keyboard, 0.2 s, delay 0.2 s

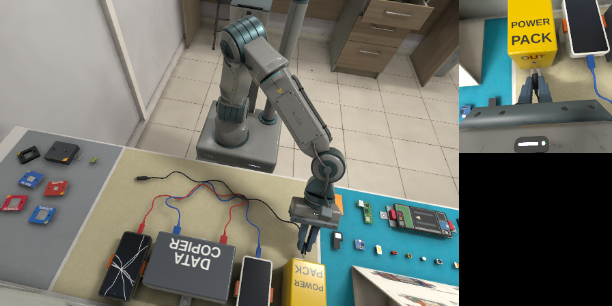R 230 645 166, -10 80 -60, -99 1 17, 11. Base. Camera 700, 5 82 57, 100 -6 0

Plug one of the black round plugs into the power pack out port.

> a1 s6 x10
